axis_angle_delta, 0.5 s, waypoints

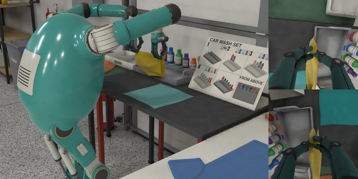R 546 -42 952, 17 0 -99, -99 0 -17, 0, tips 0 -8 144, 12 7 146, -12 7 145. L 539 163 953, 16 1 -99, 99 2 16, 0, tips 0 9 144, 12 -9 145, -12 -6 145. Base. Camera -768 -1503 1468, 57 74 -34, 79 -61 -1

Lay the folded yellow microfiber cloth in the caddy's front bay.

right position: 9.5 -0.9 -7.4; rotation: 0.01 -1.00 -0.04 12.8; thumb: 0.0 0.4 -0.2; index: 0.0 -0.5 -0.2; middle: 0.0 -0.4 -0.1
left position: 10.0 -0.8 -7.2; rotation: 0.01 -1.00 -0.07 13.4; thumb: 0.0 -0.5 -0.2; index: 0.0 0.4 -0.1; middle: 0.0 0.4 -0.2
base: 0.0 0.0 0.0
